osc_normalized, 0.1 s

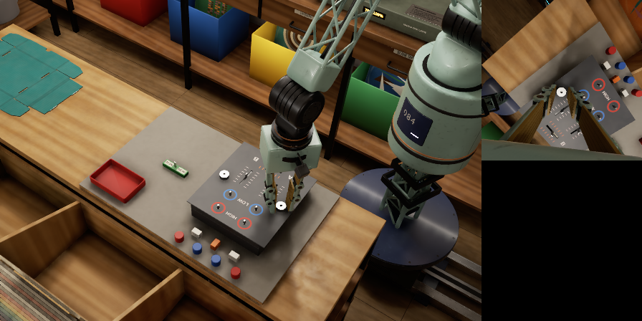R 737 137 99, 0 0 -100, 94 -33 0, 33. Base. Camera 1253 761 1154, -35 -56 -75, -87 49 4

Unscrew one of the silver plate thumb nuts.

[0.000, 0.000, 0.000, 0.000, 0.000, -0.246, 0.63, 0.000, 0.000, 0.000]
